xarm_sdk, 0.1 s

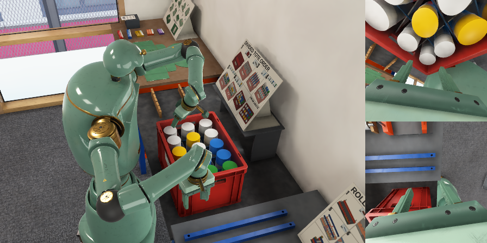R 418 -406 301, 0 -1 -100, -88 -48 0, 68. L 341 45 288, -33 24 -91, -59 -81 0, 66. Base. Camera 387 -1129 1264, -2 77 -64, 100 3 1
right.set_servo_cartesian([417.9, -405.5, 300.7, -180.0, -0.5, -61.6])
right.set_gripper_position(526)
left.set_servo_cartesian([340.9, 44.8, 288.3, -179.7, 24.0, -35.8])
left.set_gripper_position(512)
base.move(0.0, 0.0, 0.0)

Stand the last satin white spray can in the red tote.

right.set_servo_cartesian([417.9, -405.5, 300.8, -180.0, -0.5, -61.6])
left.set_servo_cartesian([377.9, 27.4, 313.3, -179.6, 23.9, -35.7])
base.move(0.0, 0.1, 0.0)
